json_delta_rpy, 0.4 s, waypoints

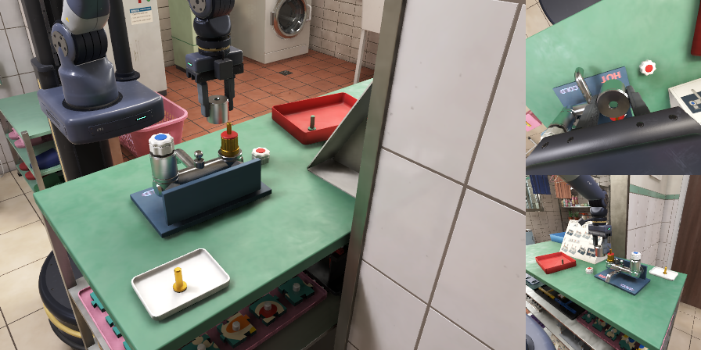R 531 119 166, 0 0 -100, 6 100 0, 49. Base. Camera 1280 -358 552, -66 53 -54, 63 78 1

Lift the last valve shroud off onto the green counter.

{"arm": {"position": {"x": -53.3, "y": 12.2, "z": -85.0}, "rotation": {"roll": 0.1, "pitch": 0.1, "yaw": 0.0}, "grip": 0.36}}
